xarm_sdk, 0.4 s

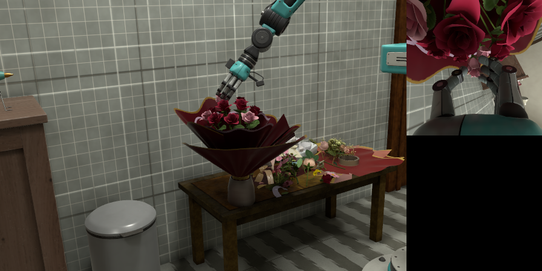R 442 568 392, 16 61 -78, -84 50 22, 21, tips 0 -19 122, 19 14 122, 0 17 123, -19 13 123. Camera -714 1235 604, 86 -43 -25, -46 -89 -6
arm.set_servo_cartesian([442.1, 568.0, 391.7, 163.9, 36.1, -130.6])
arm.set_gripper_position(171)
arm.move_thumb(0.0, -18.8, 122.0)
arm.move_index(19.3, 14.0, 122.2)
arm.move_middle(0.0, 17.3, 123.4)
arm.move_ring(-19.3, 12.7, 122.5)

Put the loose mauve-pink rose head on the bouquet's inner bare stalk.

arm.set_servo_cartesian([441.7, 566.9, 377.5, 163.9, 36.1, -130.6])
arm.set_gripper_position(51)
arm.move_thumb(0.0, -9.1, 119.0)
arm.move_index(19.3, 9.1, 120.5)
arm.move_middle(0.0, 9.4, 121.4)
arm.move_ring(-19.3, 11.3, 122.2)
